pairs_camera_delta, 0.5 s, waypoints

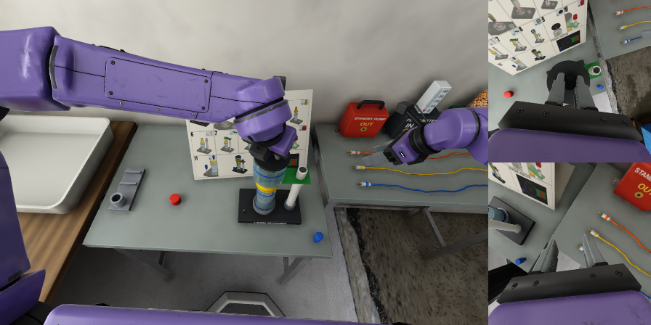R 370 -20 618, -29 23 93, 76 -53 37, 48. L 66 -29 498, 22 22 95, 87 40 -30, 22. Base. Head 3 53. Camera 689, 0 -60 -80

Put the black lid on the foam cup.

R: position x=+0 y=+0 z=+0 | L: position x=+0 y=+3 z=+6 grip=-9 | base forward=+0 left=+0 turn_left=+0.0
